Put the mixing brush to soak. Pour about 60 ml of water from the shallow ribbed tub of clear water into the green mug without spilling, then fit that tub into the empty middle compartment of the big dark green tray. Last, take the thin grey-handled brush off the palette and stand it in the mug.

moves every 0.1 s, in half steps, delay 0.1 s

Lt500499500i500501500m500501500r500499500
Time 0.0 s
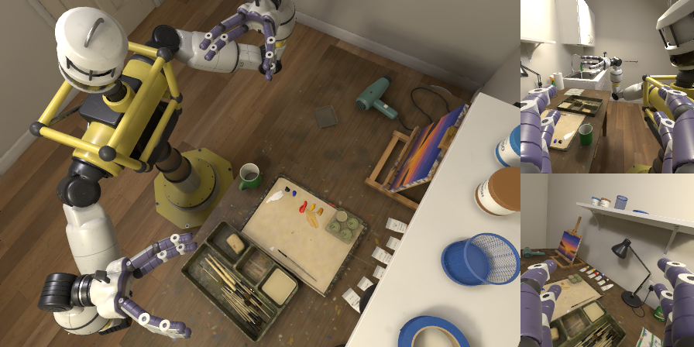C568 R424717258600507507508472404202t529383735i529616735m471616735r471384735e318825232 L457712436457507410410499543202t529617735i529383734m471383734r471617734e476822527

L510504502503498500500t500488500i500512500m500512500r500488500
L524512506504494499500i500512500m500512500r500488500
L543522510509490498500t500490500i500511500m500511500r500489500
L564530513514484498500t500494500i500511500m500511500r500489500
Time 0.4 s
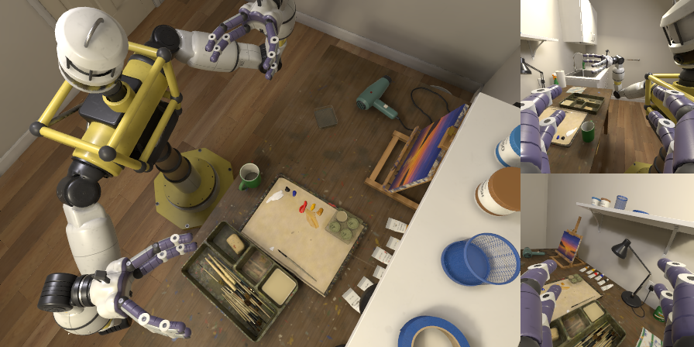C568 R424717258600507507509472404202t529383735i529616735m471616735r471384735e318825232 L461714437460509409409498540185t529605735i529395735m471395735r471605735e476822529

L581540517519480497500t500495500i500511500m500511500r500489500
L597550519521476497500t500494500i500511500m500511500r500489500
L601560521523474496500t500493500i500511500m500511500r500489500
L602566519523472496500t500492500i500511500m500511500r500489500
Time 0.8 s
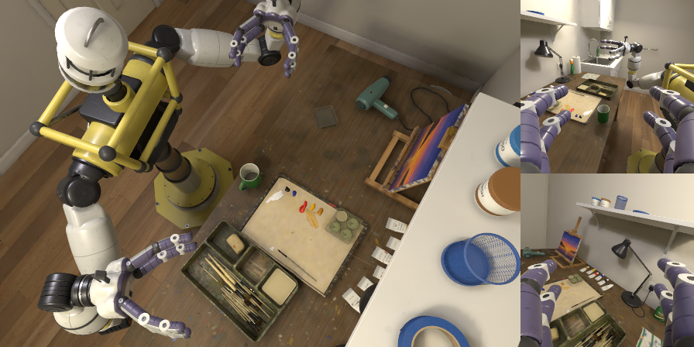C568 R424717258600507507509472404202t529383735i529616735m471616735r471384735e318825232 L480724440473522406404495527163t529597735i529408735m471408735r471592735e475819539

L598570518523472496500t500492500i500511500m500511500r500489500
L598578518523474496500t500492500i500511500m500511500r500489500e486494547
L592582517523474496500t500491500i500511500m500511500r500489500e483502539
L587588517521474497500t500491500i500504500m500504500r500495500
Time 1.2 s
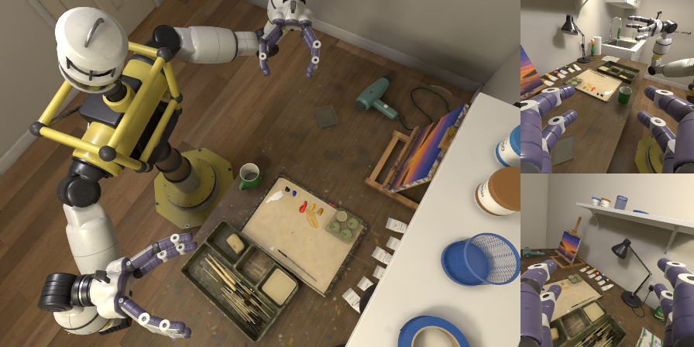C568 R424717258600507507508472404202t529383735i529616735m471616735r471384735e318825232 L504743445491538408400495508135t529585735i529424735m471424735r471576735e471818551

L580594515520476496500t500491500i500505500m500505500r500495500
L578600514520478496500t500490500
L574600512517478495500t500499500i500504500m500504500r500496500e473522527
L569600512516480497500t500492500i500517499m500517499r500483499
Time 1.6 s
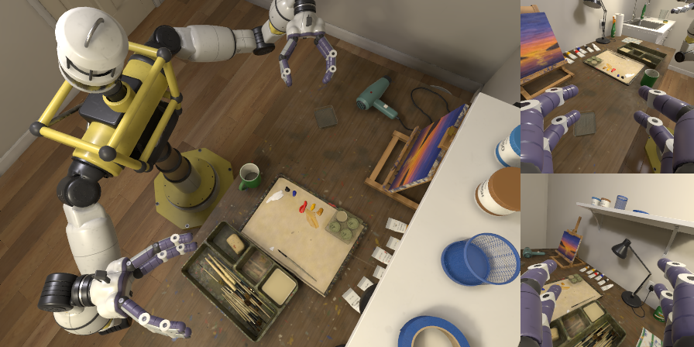C568 R424717258600507507509472404202t529383735i529616735m471616735r471384735e318825232 L520762448503549413400496495120t529574735i529428735m471428735r471572735e467820557

L563596511516482497500t500497500i500501500m500501500r500499500
L555580511513484497500t500500499i500498500m500498500r500502500
L541560507512486495500t500500499i500492500m500492500r500508500
L528542505509490498500t500499500r500504500e491508505
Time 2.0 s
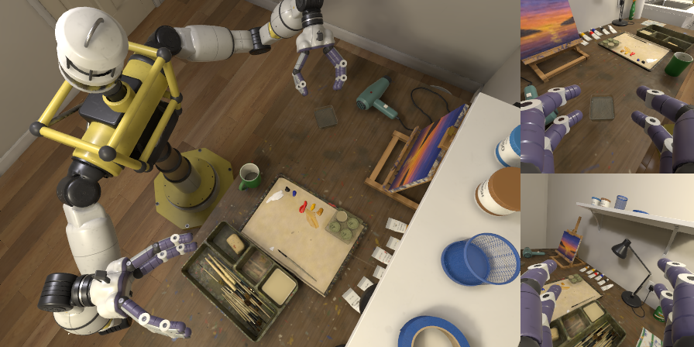C568 R424717258600507507509472404202t529383735i529616735m471616735r471384735e318825232 L534782450513557419401499483116t529573734i529431735m471431735r471568735e461825562

L517524501506492498500
hold
L500500500
hold
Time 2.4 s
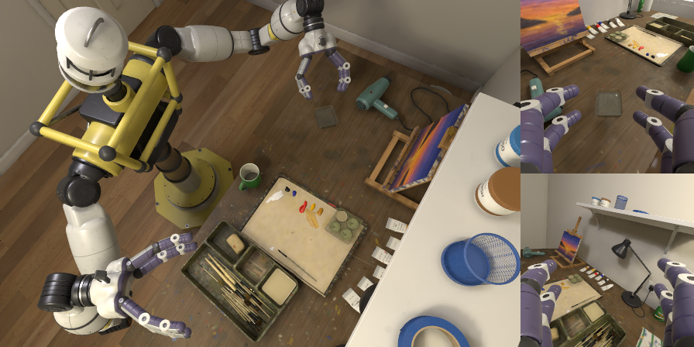C568 R424717258600507507509472404202t529383735i529616735m471616735r471384735e318825232 L536785451516558420402500480115t529571735i529430734m471430734r471570735e460826562

L500500500t500499500i500501500m500501500r500499500
L502508493t500495500i500505500m500505500r500495500
L501520483
L501538467t500495500i500505500m500505500r500495500
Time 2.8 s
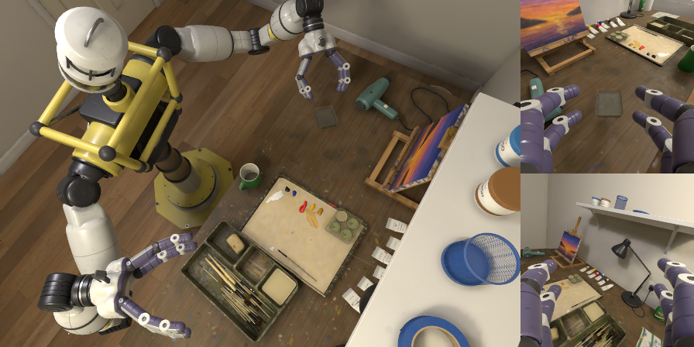C568 R424717258600507507508472404202t529383735i529616735m471616735r471384735e318825232 L537787449516559421402500480108t529567735i529433734m471433734r471567735e460827561

L500552457500498500500t500500499i500501500m500501500r500499500
L501556459t500494499i500510499m500510499r500491499e486536481
L502552475t500499500i500501500m500501500r500499500e482534486
L501542486t500492500i500510499m500510499r500489499
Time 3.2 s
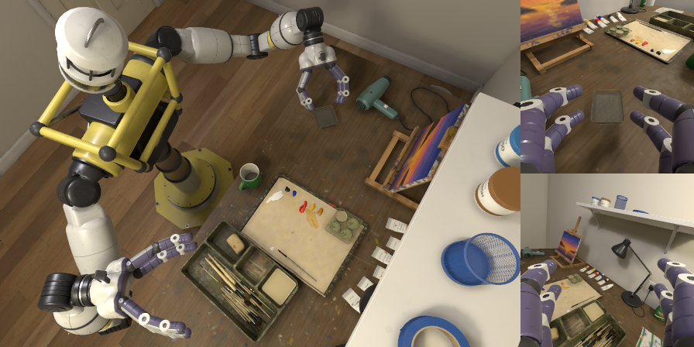C568 R424717258600507507508472404202t529383735i529616735m471616735r471384735e318825231 L537797442517559421402500479098t529563734i529439734m471439734r471561734e458832558

L501532492t500500501i500498501m500498501r500501501
L500518497r500502500
L500508500
Lt500501500i500498500m500498500
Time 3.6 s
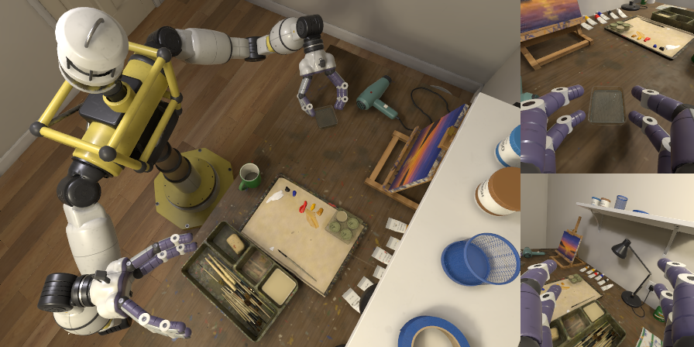C568 R424717258600507507509472404202t529383735i529616735m471616735r471384735e318825231 L537803440517559421402500479097t529562735i529439735m471439735r471561735e455836558

L500500500
Lt500499500i500501500m500501500r500499500
Lt500488500i500512500m500512500r500488500
hold
Lt500488500i500512500m500512500r500488500
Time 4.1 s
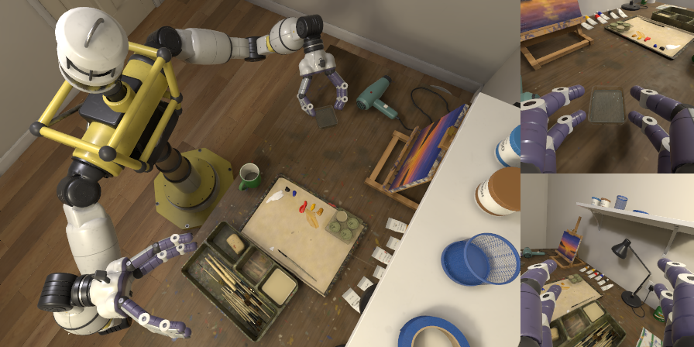C568 R424717258600507507508472404202t529383735i529616735m471616735r471384735e318825231 L537803440517559421402500479086t529555735i529444735m471444735r471556734e455836558

Lt500489500i500512500m500500499r500501500
Lt500495498i500507498m500510498r500491498
Lt500490496i500517495m500523495r500478495
Lt500484494i500526491m500535491r500465491
